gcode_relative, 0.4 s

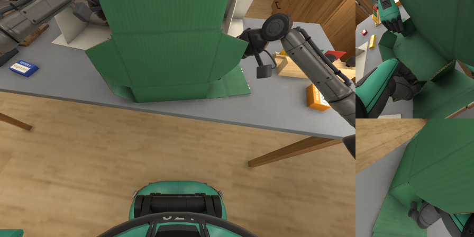R 537 -107 35, 18 4 -98, 11 99 6, 0, tips 19 37 106, 19 50 107, 6 46 62, -10 43 56, -22 42 51. L 569 140 60, -13 17 -98, 1 98 17, 0, tips 16 -39 124, 17 -52 125, 4 -50 124, -13 -47 121, -28 -49 110. Base. Head 0 47. Camera 189 0 393, 46 0 -89, 0 -100 0

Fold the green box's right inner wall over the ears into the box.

T1 G91 G1 X-3.6 Y0.0 Z5.1 A-0.1 B-1.5 C-0.1 S0.2
T1 M100 (thumb) 2.0 -22.1 15.1
T1 M100 (index) -4.9 19.4 17.5
T2 G91 G1 X0.0 Y0.1 Z-2.3
T2 M100 (thumb) -1.2 -0.5 -0.1
T2 M100 (middle) -0.1 -1.1 0.2
T2 M100 (ring) 0.5 1.5 -0.5
